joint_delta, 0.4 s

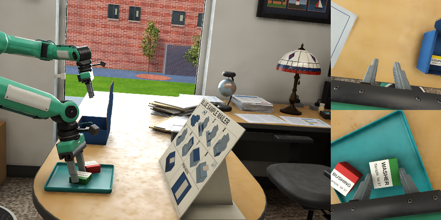R joints 88 71 -110 101 -108 59 -125, 578 -473 25, 25 -7 -97, -30 -95 -1, 54. L joints 76 53 -77 112 70 -85 52, 593 248 142, 26 -2 -96, -10 -99 0, 32. Torso joints 552. Base. Camera 628 -1559 502, 19 96 -22, 98 -17 9

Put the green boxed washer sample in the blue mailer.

R560485521555525583535490 L497500504500499499499500 B500500500
